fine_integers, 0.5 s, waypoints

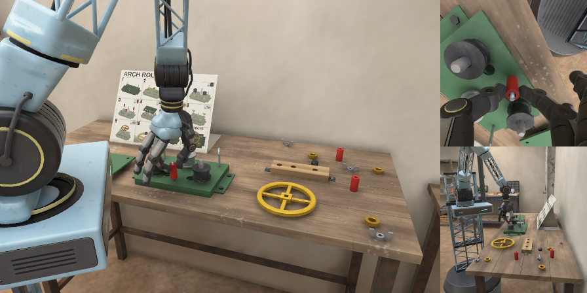R 333 321 79, -5 9 -99, -94 -34 2, 15, tips 0 -23 175, 30 96 176, 0 16 177, -30 95 176. Base. Camera 244 -537 510, 24 88 -40, 96 -27 -1
33311,32086,7895,-25328,17800,1435,1547,0,-2256,17474,3034,9561,17566,0,1620,17677,-3034,9523,17583,0,0,0

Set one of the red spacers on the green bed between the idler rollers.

33310,32151,6702,-25311,17794,1366,1550,0,-2366,17477,3034,9543,17568,0,1730,17679,-3034,9492,17596,-50,1,0
